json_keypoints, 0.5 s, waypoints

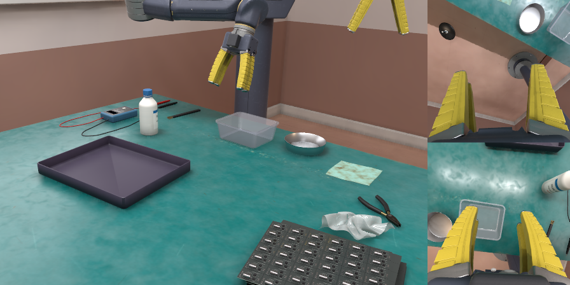R 599 -149 915, 31 -27 -91, -63 -78 2, 80. L 610 266 1076, 0 0 -100, -19 -98 0, 110. Camera 1799 -234 1217, -93 4 -37, 3 100 2
{"right": {"points": [562.7, -116.9, 1025.0, 631.1, -109.9, 914.6, 567.8, -188.0, 916.1]}, "left": {"points": [609.7, 266.2, 1196.3, 597.3, 201.9, 1076.5, 622.6, 329.6, 1076.1]}}

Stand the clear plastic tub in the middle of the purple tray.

{"right": {"points": [567.1, -52.7, 956.4, 640.9, -52.0, 849.3, 573.7, -126.2, 849.4]}, "left": {"points": [609.8, 269.7, 1196.3, 597.5, 206.0, 1076.2, 622.7, 333.7, 1076.4]}}
